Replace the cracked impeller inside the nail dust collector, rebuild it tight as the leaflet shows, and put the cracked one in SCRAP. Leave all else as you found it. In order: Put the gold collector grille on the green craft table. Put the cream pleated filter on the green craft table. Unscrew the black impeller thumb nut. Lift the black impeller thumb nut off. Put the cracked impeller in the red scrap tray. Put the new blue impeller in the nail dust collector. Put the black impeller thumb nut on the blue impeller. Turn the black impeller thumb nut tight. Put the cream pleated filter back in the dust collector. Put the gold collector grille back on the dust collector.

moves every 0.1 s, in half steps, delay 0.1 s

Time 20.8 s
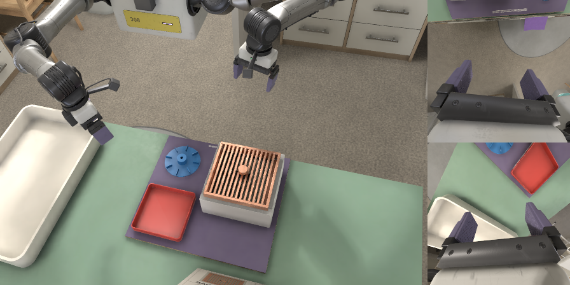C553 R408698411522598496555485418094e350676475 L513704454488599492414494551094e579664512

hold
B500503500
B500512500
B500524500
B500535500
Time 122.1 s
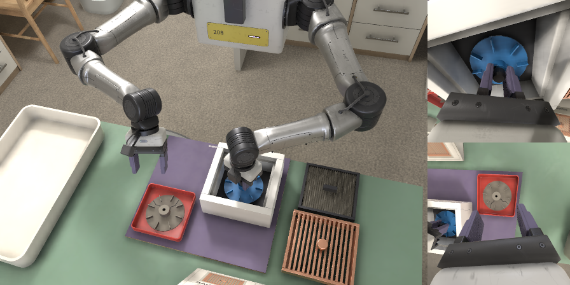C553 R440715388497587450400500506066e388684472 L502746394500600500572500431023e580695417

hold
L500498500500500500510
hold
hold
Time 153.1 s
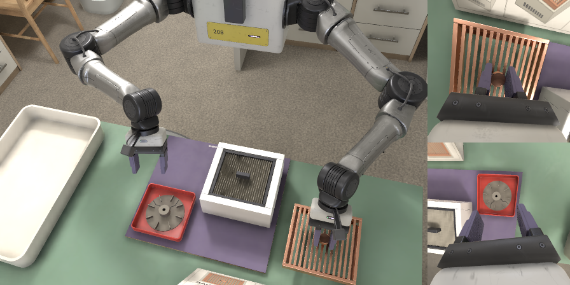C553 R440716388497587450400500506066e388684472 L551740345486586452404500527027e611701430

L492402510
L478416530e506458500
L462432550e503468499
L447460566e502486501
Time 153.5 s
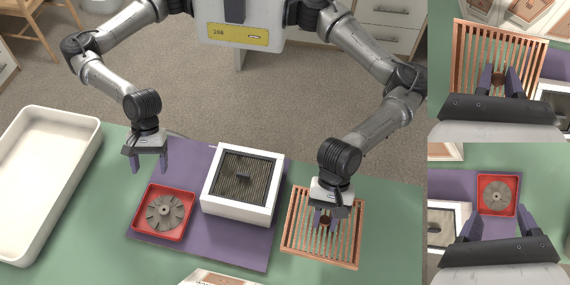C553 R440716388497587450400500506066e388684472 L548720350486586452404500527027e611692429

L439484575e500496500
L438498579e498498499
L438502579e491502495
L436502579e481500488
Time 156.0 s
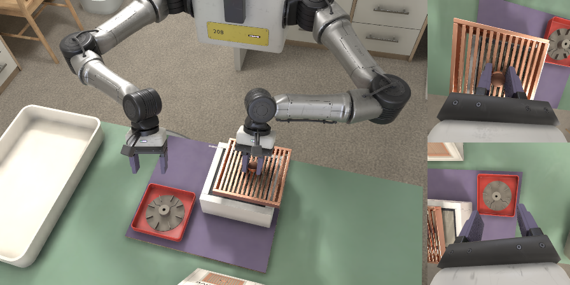C553 R440716388497587450400500506066e388684472 L506722390487586451403500526027e593694421

L488528504
L497518501e500502500
L500512500
L501512498502500501500
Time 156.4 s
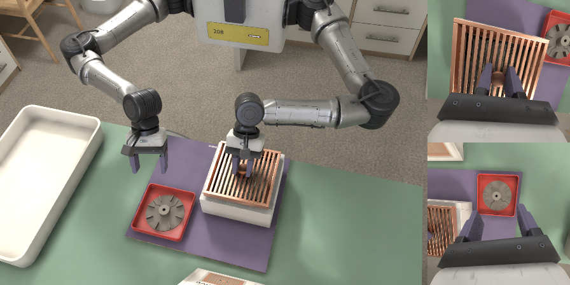C553 R441716388497587450400500506066e388684472 L502728392487586451403500526027e589696420

L500516500
L500522500
L500530500
L502534501
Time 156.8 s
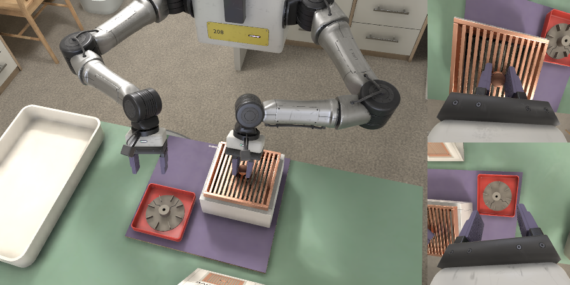C553 R441715388497587450400500506066e388684472 L501729391486586451404500526027e589696420

L500534500
L502530501
L502522501
L502512501
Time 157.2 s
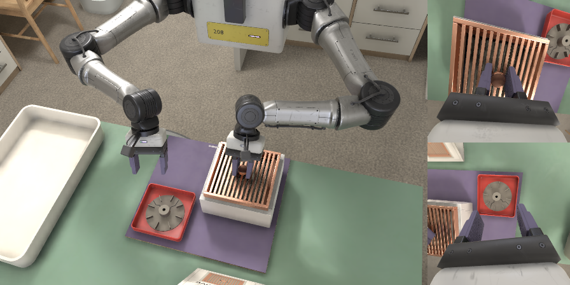C553 R441715388497587450400500506066e388684472 L501730391486586451404499526027e589697420

L500506500
L500502500
hold
L500500500
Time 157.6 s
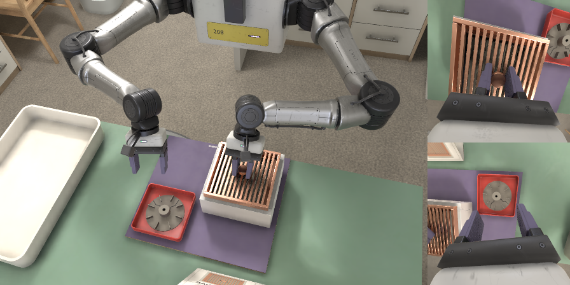C553 R440716388497587450400500506066e388684472 L501730391486586452404499526027e589697420

hold
hold
L502496501
L502492501
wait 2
L500492500500500500515
hold
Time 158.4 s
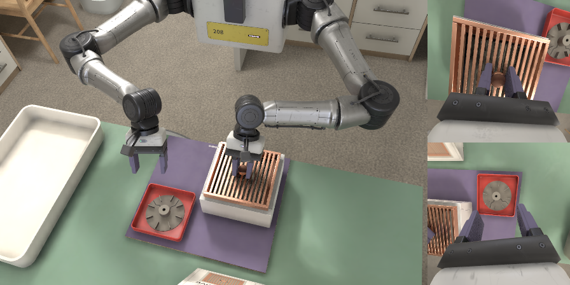C553 R440715388497587450400500506066e388684472 L501730391487587452404500526027e589697420

hold
hold
L502502501
hold
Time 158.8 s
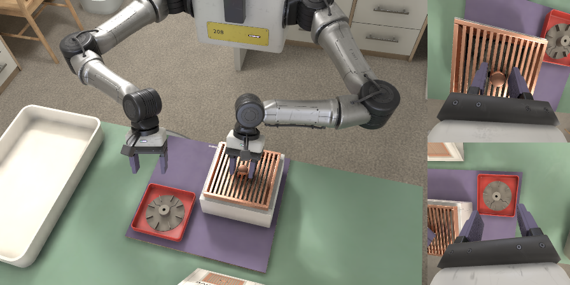C553 R441715388497587450400500506066e388684472 L501728391486587452404499526042e589696420

L504490501500500500524
L509466499
L533460491500496500500
L568472485500490500500
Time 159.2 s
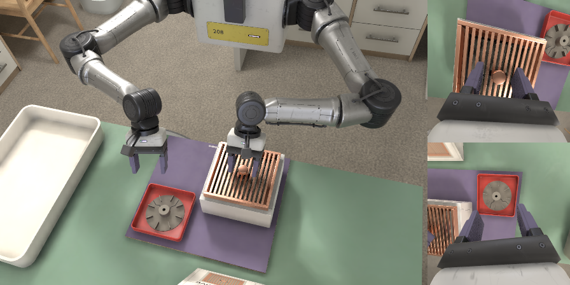C553 R440716388497587450400500506066e388684472 L503725391486587452403499526059e590695420

L594484482501488498500
L601488482501488498500e579484534
L599490482500488500500
L597488481500488500500
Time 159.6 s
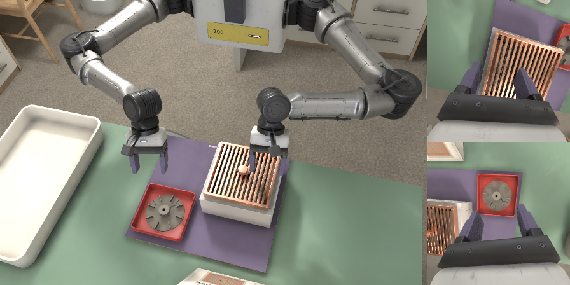C553 R441716388497587450400500506066e388684472 L521721388491587451402500518066e604692425

L597488481500488500500
L597488481500488500500
L600490480500488500500
L597488481500488500500
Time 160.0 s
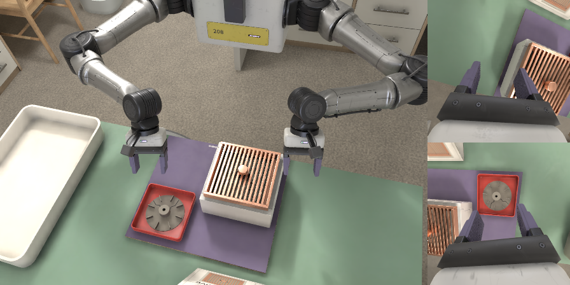C553 R440716388497587450400500506066e388684472 L542718383495587450400500509066e620690435

L583490484500488500500
L563492487500492500500
L540496491500494500500
hold
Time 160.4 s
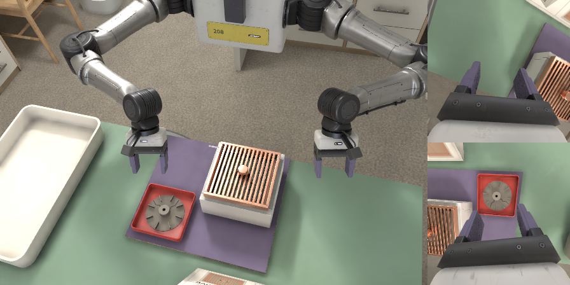C553 R441716388497587450400500506066e388684472 L560716380499587450400499501066e630689444

hold
hold
L500500500
hold
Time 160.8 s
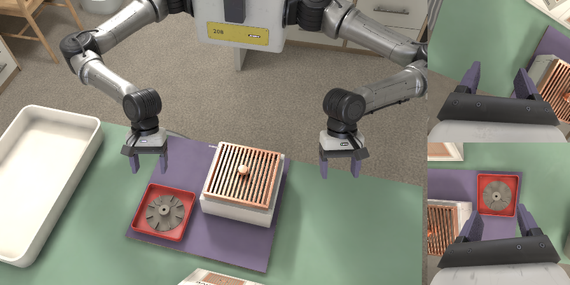C553 R440715388497587450400500506066e388684472 L562716379500587450400499500066e631689445

hold
hold
hold
hold
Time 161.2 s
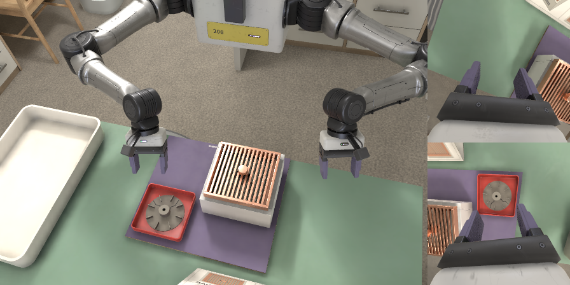C553 R440715388497587450400500506066e388684472 L562716379500587450400499500066e631689445

hold
hold
hold
hold
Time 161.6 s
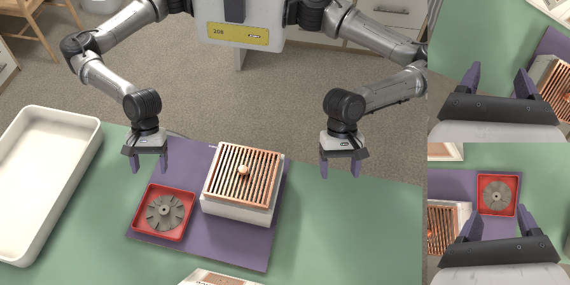C553 R440715388497587450400500506066e388684472 L562716379500587450400499500066e631689445

done
